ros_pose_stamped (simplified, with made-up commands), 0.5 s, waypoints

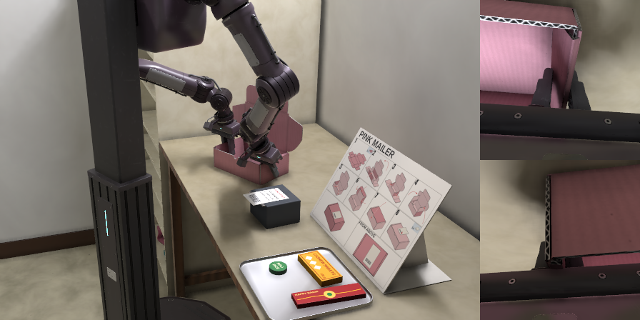R 427 -109 24, 52 0 -86, 0 100 1, 9. L 426 107 42, 18 0 -98, -1 100 0, 18. Base. Camera -937 -1312 827, 65 65 -38, 71 -71 0
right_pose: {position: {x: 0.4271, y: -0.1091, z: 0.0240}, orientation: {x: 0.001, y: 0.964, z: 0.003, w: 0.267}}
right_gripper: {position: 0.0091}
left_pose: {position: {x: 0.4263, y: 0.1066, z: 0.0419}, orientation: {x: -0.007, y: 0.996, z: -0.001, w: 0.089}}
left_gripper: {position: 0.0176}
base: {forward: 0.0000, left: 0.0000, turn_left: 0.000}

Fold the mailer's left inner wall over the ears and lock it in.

right_pose: {position: {x: 0.4274, y: -0.1092, z: 0.0204}, orientation: {x: 0.002, y: 0.961, z: 0.002, w: 0.276}}
right_gripper: {position: 0.0000}
left_pose: {position: {x: 0.4273, y: 0.1114, z: 0.0450}, orientation: {x: -0.005, y: 0.996, z: 0.000, w: 0.088}}
left_gripper: {position: 0.0080}
base: {forward: 0.0000, left: 0.0000, turn_left: 0.001}
